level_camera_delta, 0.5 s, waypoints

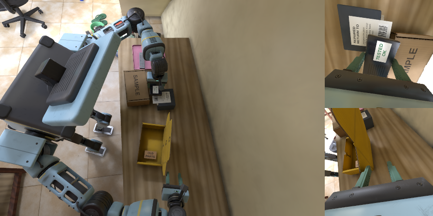R 162 861 -7, 8 68 73, 99 -1 -10, 46. L 71 901 503, 1 100 1, -100 1 -2, 75. Base. Camera 1022, 11 92 37, 99 -12 0

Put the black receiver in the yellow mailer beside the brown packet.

R500501500 L493503319499507500495 B500500500
